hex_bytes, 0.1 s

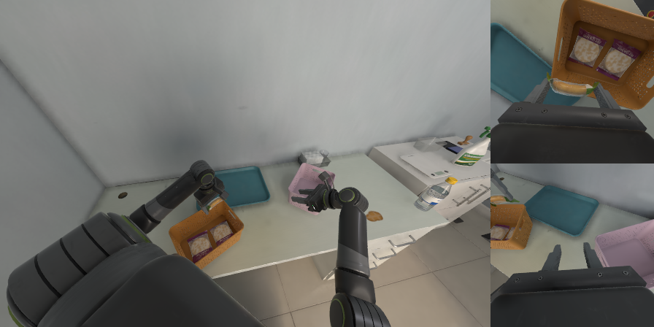R 221 544 432, -53 62 59, 72 -4 69, 44. L -131 587 423, 7 99 11, -67 13 -73, 86. Camera 759, 0 65 76, 100 0 0

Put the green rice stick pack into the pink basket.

7FB7FF8018008008009A584E72881D86482D73837F
